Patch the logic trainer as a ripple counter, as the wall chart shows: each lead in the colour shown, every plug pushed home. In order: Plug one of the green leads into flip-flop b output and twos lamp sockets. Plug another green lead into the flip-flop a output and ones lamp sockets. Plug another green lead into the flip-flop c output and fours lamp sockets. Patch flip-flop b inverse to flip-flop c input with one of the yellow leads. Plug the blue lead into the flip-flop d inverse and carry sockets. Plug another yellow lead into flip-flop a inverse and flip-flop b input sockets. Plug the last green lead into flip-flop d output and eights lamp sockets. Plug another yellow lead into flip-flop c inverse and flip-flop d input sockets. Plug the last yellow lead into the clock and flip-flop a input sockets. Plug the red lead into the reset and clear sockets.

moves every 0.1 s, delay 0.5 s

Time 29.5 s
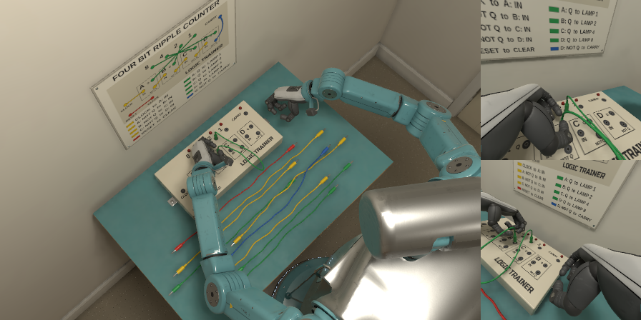C568 R530817414480594471420501560004t517533606i518561608m506543574e627781396 L483825392548578542569497427005t518467606i518439608m507456574e494789282

R520512465508504493500 L501500501488500514500i500505500e501488516
R515510474506503495500 L501500500492500510500i500505500
R509507482503502496500 L500501500t500503500i500501500
R505504491 L500506500t500499499i501504498m500500499
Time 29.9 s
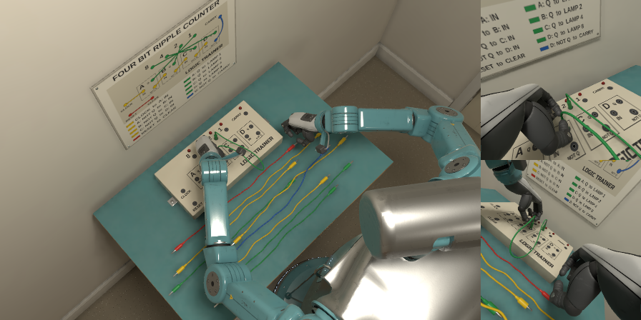C568 R542817395491599488425501567004t517533606i518561608m506543574e636782393 L483825391529592526569499428002t518465606i519441608m507456574e494786287

R501501497 L501512499t500494497i501507496m500500497
R500500500 L502514498t501491495i502508495
L502518497t501494497i501506497m500500497
L502520497498500499500t500496499i500504499m500500497
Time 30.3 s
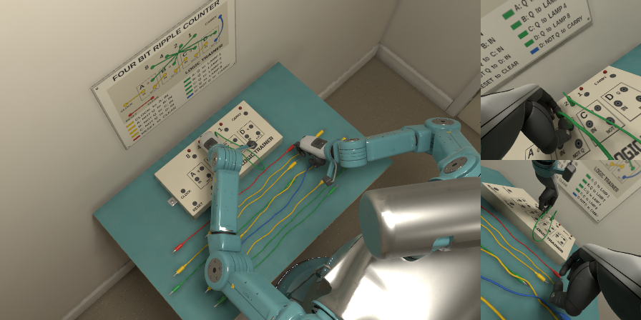C568 R551821383498600499429499571004t517533606i518561608m506543574e638788388 L482825391512598513569501428000t518463607i519446609m507456574e494782294

L503518497m500500497
L502519496
hold
hold
